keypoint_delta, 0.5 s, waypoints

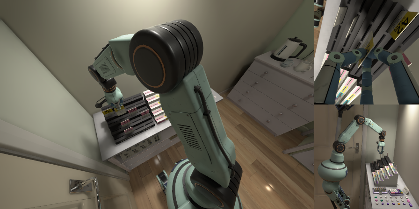R -230 508 379, -1 100 1, -48 -1 88, 0, tips 0 -9 145, 6 4 145, -6 4 145. Base. Head -29 52. Camera 1525, 0 79 62, 100 0 0

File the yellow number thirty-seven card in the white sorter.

R562450550500500501504500493t500506497i494495496m506496496 B500500500 E500500
